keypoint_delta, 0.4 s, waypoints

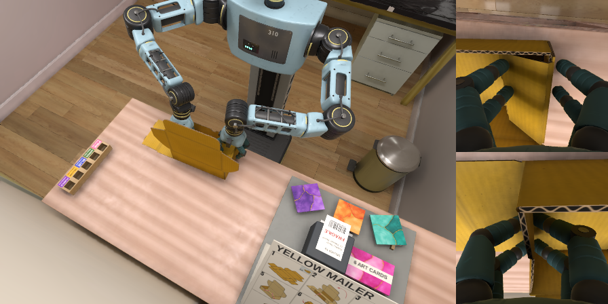R -177 889 525, -11 96 -25, 91 0 -41, 0, tips 18 -6 128, 19 6 128, -19 6 128, -19 -6 127. L 14 854 476, -6 100 3, 91 6 -41, 52, tips 19 35 131, 19 -34 131, -19 -31 130, -19 34 131. Base. Camera 911, 0 88 48, 100 0 0

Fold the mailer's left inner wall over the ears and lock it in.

R500507502494499500502499496t500519489i500472479m500472480r500529480 L496517502498495499534505483t500491500i500513499m500511499r500487499 B500500500
